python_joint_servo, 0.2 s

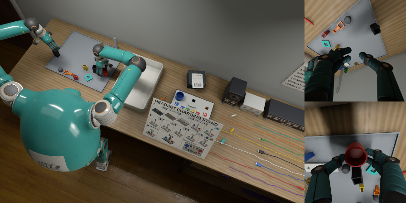R joints 99 45 -89 98 -90 73 87, 469 -73 67, 0 0 -100, -97 23 0, 45, tips 0 -31 145, 12 31 146, -12 31 146. L joints 104 81 -83 109 -77 69 91, 496 235 214, 17 -19 -97, 75 66 0, 18, tips 0 18 145, 12 -17 146, -12 -17 147. Torso joints 455. Base. Camera -345 -491 1492, 42 3 -91, 19 -98 6
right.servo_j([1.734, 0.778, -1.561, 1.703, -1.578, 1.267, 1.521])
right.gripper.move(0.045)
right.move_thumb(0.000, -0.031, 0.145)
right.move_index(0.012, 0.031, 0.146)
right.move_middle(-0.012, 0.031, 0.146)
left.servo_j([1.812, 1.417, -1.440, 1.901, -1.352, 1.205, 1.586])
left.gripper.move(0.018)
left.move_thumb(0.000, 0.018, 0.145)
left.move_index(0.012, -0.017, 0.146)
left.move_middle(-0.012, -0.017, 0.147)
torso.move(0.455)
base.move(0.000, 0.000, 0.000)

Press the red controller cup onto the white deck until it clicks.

right.servo_j([1.791, 0.819, -1.519, 1.735, -1.515, 1.328, 1.523])
right.gripper.move(0.030)
right.move_thumb(0.000, -0.002, 0.134)
right.move_index(0.012, 0.007, 0.139)
right.move_middle(-0.012, 0.007, 0.139)
left.move_index(0.012, -0.017, 0.147)
